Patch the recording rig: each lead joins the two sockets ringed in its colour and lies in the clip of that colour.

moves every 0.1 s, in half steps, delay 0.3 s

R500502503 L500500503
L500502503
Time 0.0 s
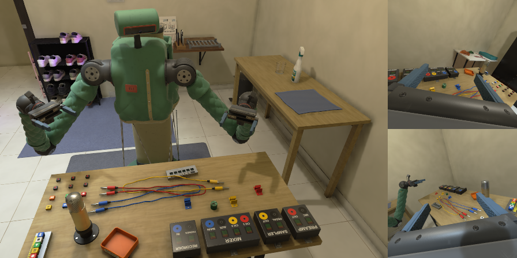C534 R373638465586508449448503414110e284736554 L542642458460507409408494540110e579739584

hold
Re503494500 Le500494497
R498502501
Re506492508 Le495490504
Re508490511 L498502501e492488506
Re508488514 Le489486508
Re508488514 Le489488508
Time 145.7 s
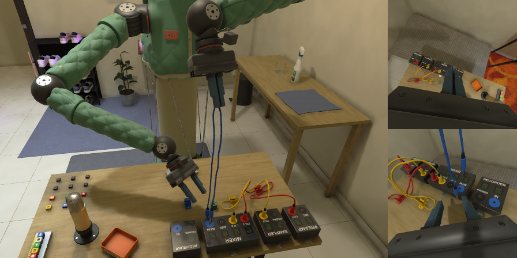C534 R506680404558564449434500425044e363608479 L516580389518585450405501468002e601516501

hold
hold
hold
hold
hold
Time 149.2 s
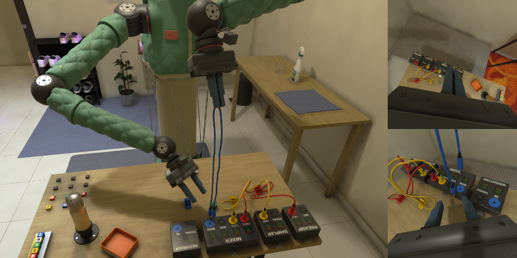C534 R506680404558564449434500425044e363608479 L516580389518585450405501468002e601516501

hold
hold
hold
hold
hold
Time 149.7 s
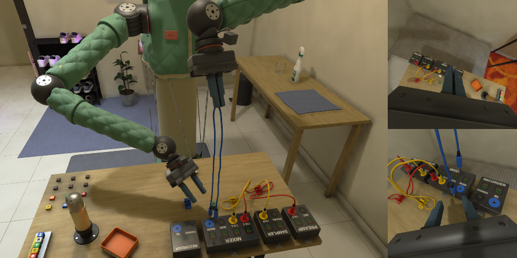C534 R506680404558564449434500425044e363608479 L516580389518585450405501468002e601516501

hold
hold
hold
hold
hold
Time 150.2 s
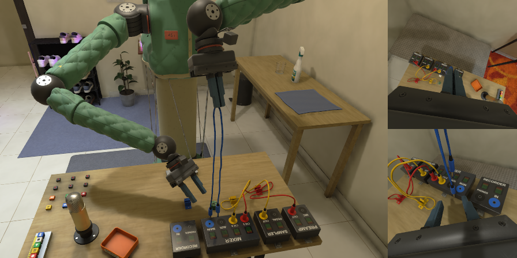C534 R506680404558564449434500425044e363608479 L516580389518585450405501468002e601516501

hold
hold
hold
hold
hold
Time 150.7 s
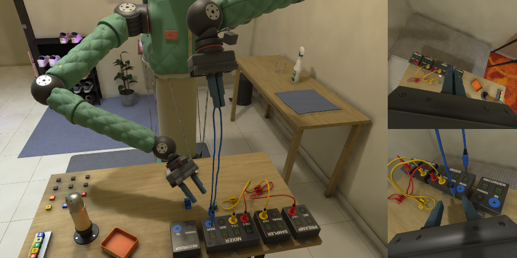C534 R506680404558564449434500425044e363608479 L516580389518585450405501468002e601516501

hold
hold
hold
hold
R516516485500500493493
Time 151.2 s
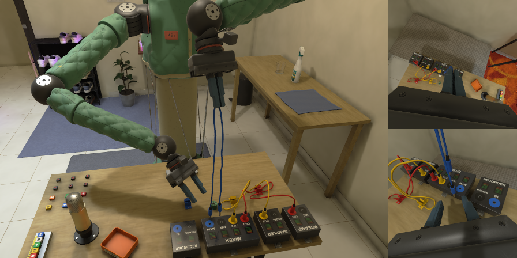C534 R506680404558564449434500425044e363608479 L516580390518585450405501468002e601516501

R532530466499500486492
R536532465500500487500
R530522473
R529516478499500498500
R526512481
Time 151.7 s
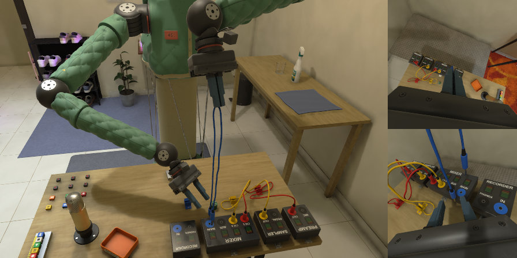C534 R511684398562560449434505425036e368614478 L516580389518585450405501468002e601516501

R516508491
hold
hold
R501500502500500500464
hold
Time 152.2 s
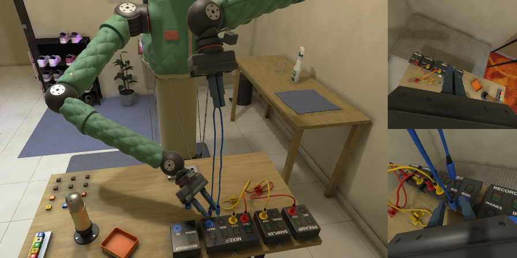C534 R516687393563559449434505425036e374616477 L516580390518585450405501468002e601516501

hold
hold
hold
hold
R501498504
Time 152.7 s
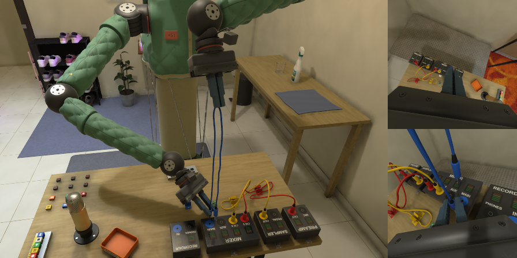C534 R516687393563559449434506425013e374616477 L516580389518585450405501468002e601516501

R502480506497500502500e510484490 L500498497
R502464503494500505500e508474487 L498494491
R503466490494500505500e512468483 L499494488
R503478478495500504500e523472480 L499494488
R503492470 L498494487
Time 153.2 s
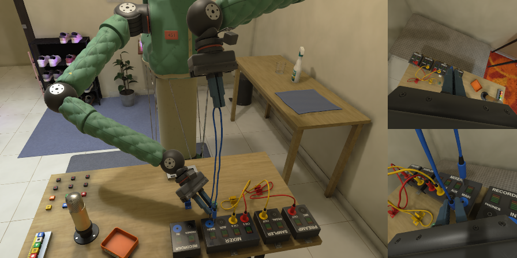C534 R516683393562559448434503425013e373614476 L516579388518585450405501468002e600516501

R501506472 L499494488
R501508482 L499496496
hold
L501498504
hold
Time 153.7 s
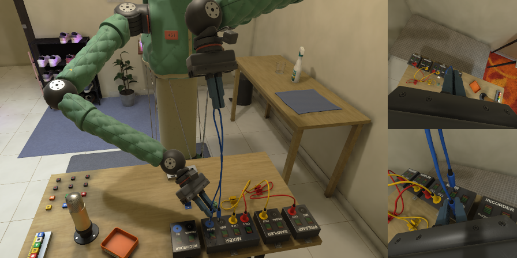C534 R516681386561559447434500425013e376610473 L515578384518585450405501468002e598517499

hold
hold
hold
hold
hold
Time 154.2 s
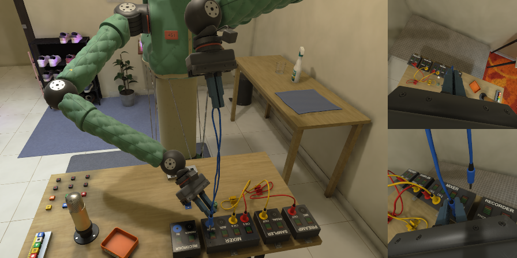C534 R516681386561559447434500425013e376611474 L515577385518585450405501468002e598517499

hold
hold
hold
hold
hold
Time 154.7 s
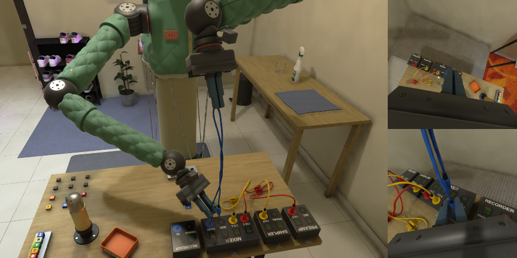C534 R516681386561559447434500425013e376611474 L515578385518585450405501468002e598517499

hold
R498506501497500500500 L502510503
R497512502496500498500 L502518503
R497518502496500498500 L502522503
R501518504 L500518503
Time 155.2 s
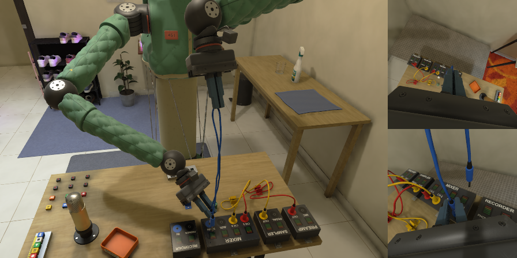C534 R516681386561558446434500425013e376611474 L515578385518585450405501468002e598517499

R502510503 L501512504
hold
L502502503
hold
hold
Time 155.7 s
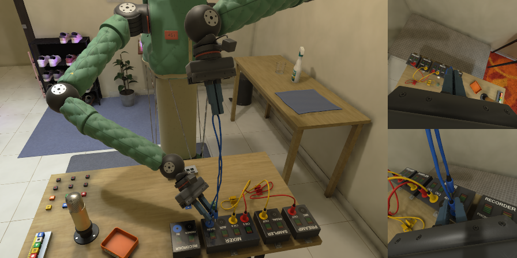C534 R515684386561557445434499425013e376615475 L515582385518585450405501468002e598519499

hold
hold
R502514503 L502506503
R502526503 L502514503e486512488
R501530504 L502518503
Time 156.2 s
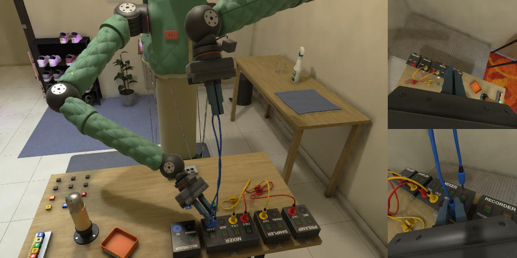C534 R515685386561557445434499425013e376615475 L515582384518585450405501468002e598519498

R500534503 L502516503
R501538502e525506494 L502518503
R501546502 L503518500
R502538503 L503512500501500502500
R501526502 L503504500
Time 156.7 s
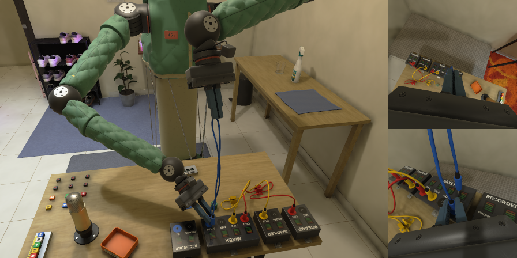C534 R515689386562556445434499425013e377619476 L515586385518585450405501468002e598520498

R500516503
R500506503
R501504504
hold
L500496507
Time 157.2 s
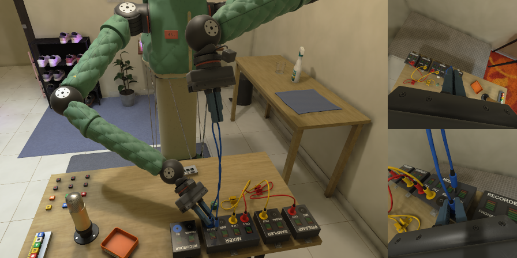C534 R515690386562556445434499425013e377620477 L515588384517585450405500468002e598521497

hold
hold
hold
hold
hold
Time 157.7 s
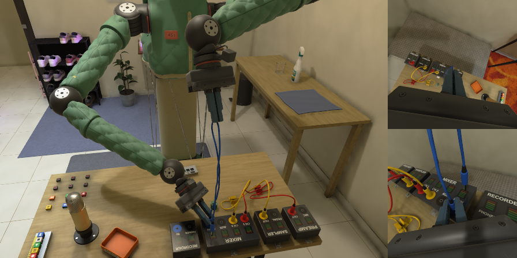C534 R515690386562556445434499425013e377619477 L515588385517585450405500468002e598520498

L501500504
hold
hold
hold
hold
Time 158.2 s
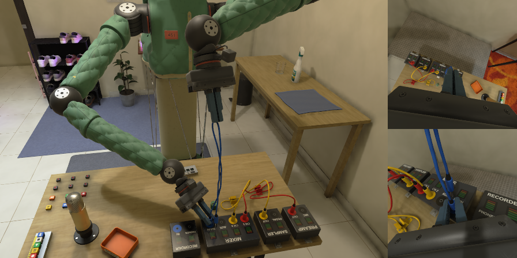C534 R515690386562556445434499425013e377619477 L515588385517585450405500468002e598520498

hold
R501502504501500502510
R498498507 L499500506
R482488519 L483498518
R461474534501500502504 L468494531
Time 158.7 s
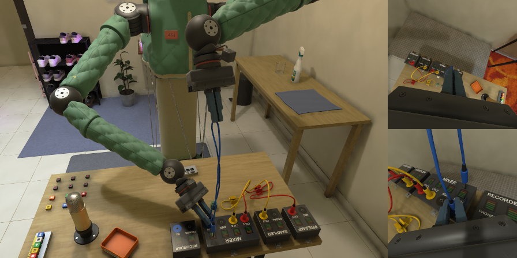C534 R515690386562556445434499425021e377619477 L515588385517585450405500468002e598520498

R444470542501502502500e448472511 L462492539
R430472540502504503508e444470515 L460492540
R415478536505508504500e437468520 L460496537
R406484531506512505509e434468525 L460498537
R399484528508512507500e433464528 L454504545
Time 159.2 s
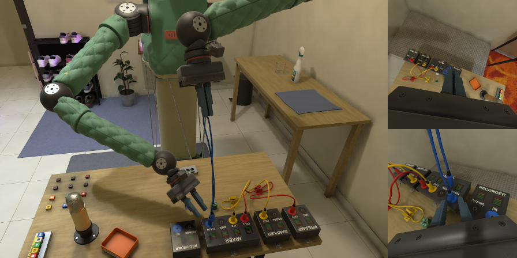C534 R501683395559558444432499427035e363615481 L506586393517585450405500468002e596518498

R406484528508512507500e439462526 L444510552
R440490520505508504500e465474514 L446518545
R482498509e497492500 L458522534
L466514521
L470504513
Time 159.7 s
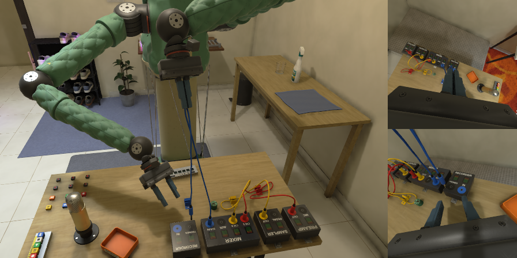C534 R479680401551564442425500434044e345608490 L493588403517585450405500468002e590516496

L472506509
L476514505
L488524491
L502528476
L507522472
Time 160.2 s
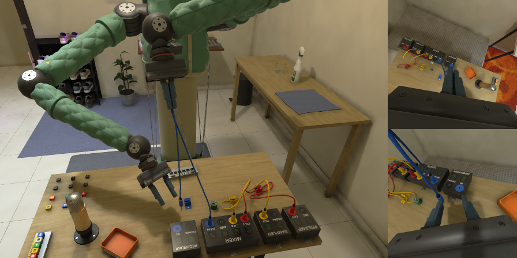C534 R479680401551564443425500434044e345608490 L484591406517585450405500468002e583516493

L508508477
L506500478
L506500481e480512490
L506500481
L506500481
